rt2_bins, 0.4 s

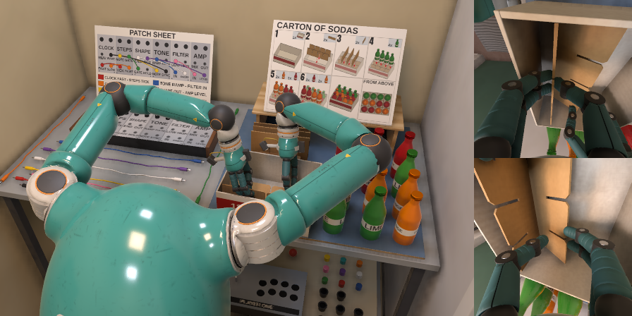R 437 -253 92, -37 -11 -92, 93 -3 -37, 25, tips 0 -16 145, 12 24 149, -12 30 147. L 372 -148 105, -9 -32 -94, 100 -4 -8, 0, tips 0 7 143, 12 -7 145, -12 -6 146. Base. Camera -503 -353 955, 75 20 -63, 25 -97 -2

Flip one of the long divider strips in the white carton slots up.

0 128 128 128 128 128 128 209 128 128 128 128 132 127 128 128 128 128 128 128 128 128 128 255 128 128 128 128 128 128 128 128 128 128 128 128
